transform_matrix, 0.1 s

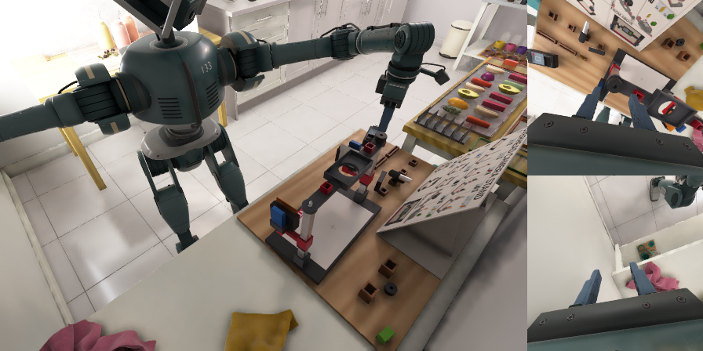R 273 -615 1011, 0 0 -100, 0 100 0, 51. L 498 385 1102, 1 0 -100, 47 -88 1, 50. Base. Camera 854 -231 1544, -59 39 -71, 55 84 0
right matrix: -1.000 0.000 -0.001 0.273 0.000 1.000 0.002 -0.615 0.001 0.002 -1.000 1.011; gripper: 0.051
left matrix: 0.885 0.466 0.014 0.498 0.466 -0.885 -0.001 0.385 0.012 0.008 -1.000 1.102; gripper: 0.050
base: 0.000 0.000 0.000

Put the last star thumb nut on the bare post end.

right matrix: -1.000 0.000 -0.001 0.273 0.000 1.000 0.002 -0.614 0.001 0.002 -1.000 1.011
left matrix: 0.884 0.466 0.014 0.498 0.466 -0.885 -0.001 0.385 0.012 0.008 -1.000 1.102
base: 0.000 0.000 0.009
